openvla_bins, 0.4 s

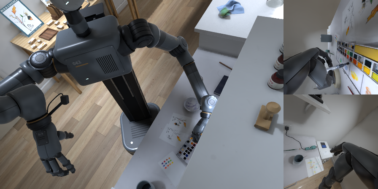R -242 194 594, 22 52 82, 17 81 -56, 96, tips 17 -13 122, 29 106 123, 6 107 125, -18 107 121. L 333 257 944, 40 91 12, 89 -41 21, 1, tips 18 -33 108, 25 -57 109, 6 -44 69, -13 -41 62. Base. Camera 1796, -22 -52 -82

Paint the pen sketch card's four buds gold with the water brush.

128 128 128 128 128 128 255 128 128 128 128 128 128 128 128 128 128 128 128 143 123 136 128 128 128 1 128 128 128 128 128 128 128 128 128 128 128 128 128 128 128
